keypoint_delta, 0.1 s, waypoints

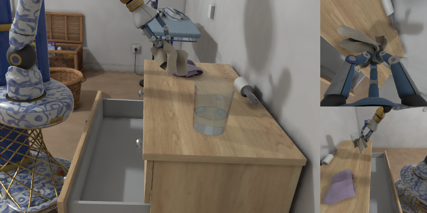R 27 259 1135, 63 78 1, 40 -32 -86, 3, tips 0 -10 148, 8 6 148, -7 5 148. Camera 781, 3 41 91, 100 -7 0

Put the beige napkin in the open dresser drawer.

R405511456469510576516497490t500536473i460476457m540476456
